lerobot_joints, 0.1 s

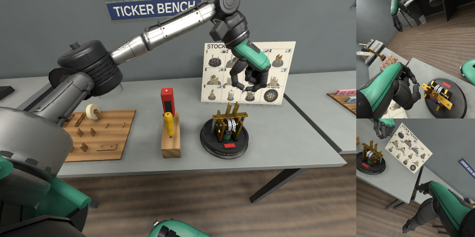R joints 27 66 21 120 83 -100 6, 417 -360 1098, 0 -1 -100, 94 35 0, 96, tips 15 -12 123, 21 106 124, 4 106 125, -13 107 122, -28 104 102. L joints 99 27 -76 78 113 -76 -41, 527 -3 1045, -1 0 -100, 4 100 0, 0, tips 17 -37 106, 19 -55 108, 6 -44 64, -10 -43 57, -22 -41 52. Torso joints 231. Base. Head 24 38. Camera 139 34 1284, 63 32 -71, 40 -92 -6
{"right_j1.pos": 27.4, "right_j2.pos": 66.3, "right_j3.pos": 21.0, "right_j4.pos": 120.1, "right_j5.pos": 82.8, "right_j6.pos": -99.9, "right_j7.pos": 5.8, "right_grip.pos": 100, "right_thumb_x.pos": 15.0, "right_thumb_y.pos": -12.0, "right_thumb_z.pos": 123.1, "right_index_x.pos": 21.1, "right_index_y.pos": 105.7, "right_index_z.pos": 124.2, "right_middle_x.pos": 4.0, "right_middle_y.pos": 106.2, "right_middle_z.pos": 125.3, "right_ring_x.pos": -12.5, "right_ring_y.pos": 106.7, "right_ring_z.pos": 121.6, "right_little_x.pos": -28.1, "right_little_y.pos": 104.4, "right_little_z.pos": 102.2, "left_j1.pos": 99.3, "left_j2.pos": 27.0, "left_j3.pos": -76.4, "left_j4.pos": 77.8, "left_j5.pos": 112.6, "left_j6.pos": -76.3, "left_j7.pos": -41.2, "left_grip.pos": 0, "left_thumb_x.pos": 17.4, "left_thumb_y.pos": -36.7, "left_thumb_z.pos": 105.9, "left_index_x.pos": 18.8, "left_index_y.pos": -54.6, "left_index_z.pos": 107.7, "left_middle_x.pos": 6.4, "left_middle_y.pos": -44.3, "left_middle_z.pos": 64.0, "left_ring_x.pos": -10.2, "left_ring_y.pos": -42.6, "left_ring_z.pos": 56.9, "left_little_x.pos": -22.1, "left_little_y.pos": -41.5, "left_little_z.pos": 52.1, "t1.pos": 231.0, "forward.pos": 0.0, "left.pos": 0.0, "turn_left.pos": 0.0, "pan.pos": 23.7, "tilt.pos": 38.3}

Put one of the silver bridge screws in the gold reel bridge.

{"right_j1.pos": 27.6, "right_j2.pos": 66.4, "right_j3.pos": 20.9, "right_j4.pos": 120.1, "right_j5.pos": 83.0, "right_j6.pos": -99.9, "right_j7.pos": 6.0, "right_grip.pos": 100, "right_thumb_x.pos": 14.9, "right_thumb_y.pos": -11.9, "right_thumb_z.pos": 123.1, "right_index_x.pos": 21.1, "right_index_y.pos": 105.6, "right_index_z.pos": 124.3, "right_middle_x.pos": 3.9, "right_middle_y.pos": 106.2, "right_middle_z.pos": 125.3, "right_ring_x.pos": -12.6, "right_ring_y.pos": 106.7, "right_ring_z.pos": 121.6, "right_little_x.pos": -28.2, "right_little_y.pos": 104.3, "right_little_z.pos": 102.2, "left_j1.pos": 96.0, "left_j2.pos": 21.8, "left_j3.pos": -78.4, "left_j4.pos": 72.2, "left_j5.pos": 110.6, "left_j6.pos": -72.6, "left_j7.pos": -44.9, "left_grip.pos": 1, "left_thumb_x.pos": 18.4, "left_thumb_y.pos": -39.7, "left_thumb_z.pos": 104.9, "left_index_x.pos": 19.1, "left_index_y.pos": -50.7, "left_index_z.pos": 105.6, "left_middle_x.pos": 6.4, "left_middle_y.pos": -44.4, "left_middle_z.pos": 64.2, "left_ring_x.pos": -10.6, "left_ring_y.pos": -42.8, "left_ring_z.pos": 56.4, "left_little_x.pos": -21.7, "left_little_y.pos": -41.4, "left_little_z.pos": 52.3, "t1.pos": 230.5, "forward.pos": 0.0, "left.pos": -0.2, "turn_left.pos": 0.0, "pan.pos": 23.6, "tilt.pos": 38.3}
